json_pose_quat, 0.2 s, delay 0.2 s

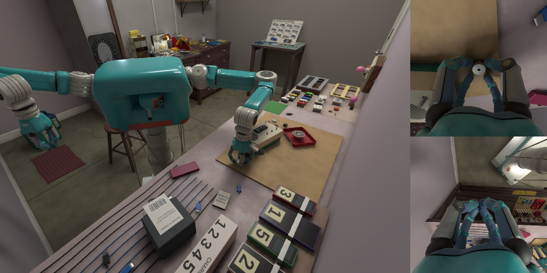R 369 -318 177, 0 1 -100, 3 100 1, 5, tips 0 -9 124, 9 0 124, 0 9 123, -9 0 123. L 437 377 27, 0 -1 -100, 96 -29 1, 32, tips 0 23 123, 23 0 123, 0 -23 123, -23 0 123. Base. Camera 984 138 598, -79 13 -60, 18 98 -2
{"right": {"position": [0.369, -0.318, 0.177], "rotation": [0.000, 0.013, 1.000, 0.003], "gripper": 0.005, "thumb": [0.000, -0.009, 0.124], "index": [0.009, 0.000, 0.124], "middle": [0.000, 0.009, 0.123], "ring": [-0.009, 0.000, 0.123]}, "left": {"position": [0.437, 0.377, 0.027], "rotation": [0.006, 0.804, 0.595, -0.002], "gripper": 0.032, "thumb": [0.000, 0.023, 0.123], "index": [0.023, 0.000, 0.123], "middle": [0.000, -0.023, 0.123], "ring": [-0.023, 0.000, 0.123]}, "base": [0.000, 0.000, 0.000]}

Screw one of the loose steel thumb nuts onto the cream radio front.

{"right": {"gripper": 0.004, "thumb": [0.000, -0.009, 0.123], "index": [0.010, 0.000, 0.123]}, "left": {"position": [0.437, 0.377, 0.022], "rotation": [0.006, 0.804, 0.595, -0.001]}}
